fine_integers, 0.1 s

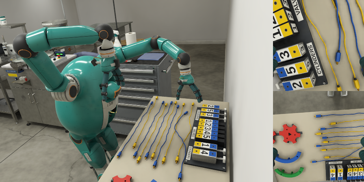R 333 -287 371, 1 0 -100, 0 100 0, 126, tips 0 -75 146, 12 74 147, -12 74 147. L 582 128 138, 15 -16 -98, -92 35 -19, 126, tips 0 75 145, 12 -74 147, -12 -74 147. Base. Camera 761 -992 737, -37 82 -43, 92 37 -10
33346,-28700,37089,16,31355,-16,12610,0,-7489,14558,1152,7363,14674,-1151,7363,14674,58178,12774,13830,-17410,25567,-3351,12610,0,7513,14545,1152,-7404,14655,-1151,-7404,14655,0,0,0

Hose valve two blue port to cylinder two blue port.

33360,-28684,37049,14,31364,-21,12610,0,-7487,14560,1151,7360,14675,-1152,7360,14675,57421,14550,13613,-17856,25507,-1922,12610,0,7515,14544,1152,-7405,14655,-1152,-7405,14655,-9,19,0
